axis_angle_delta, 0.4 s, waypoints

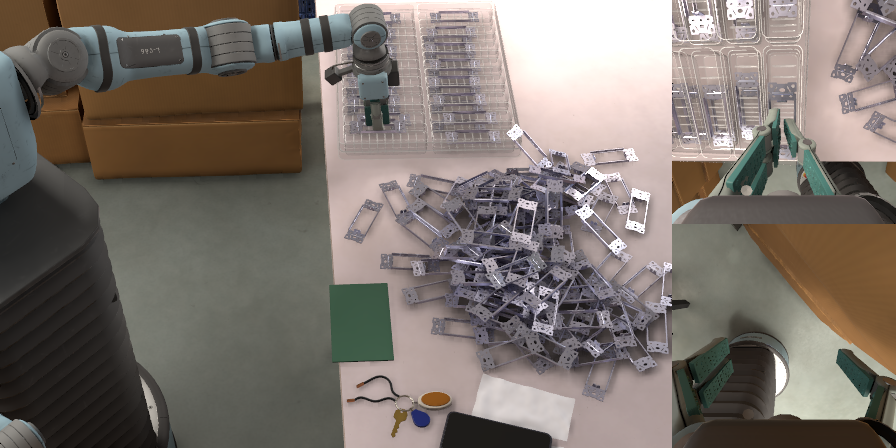R 454 -212 -9, 0 0 -100, 0 -100 0, 120. L 293 697 73, 3 11 -99, 68 -73 -6, 9. Camera 1237 -452 1420, -45 50 -74, 74 67 -1

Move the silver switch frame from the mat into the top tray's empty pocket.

right position: 0.0 0.0 0.0
left position: 0.0 0.0 -2.9; rotation: 0.97 -0.13 -0.20 0.2; gripper: 0.9
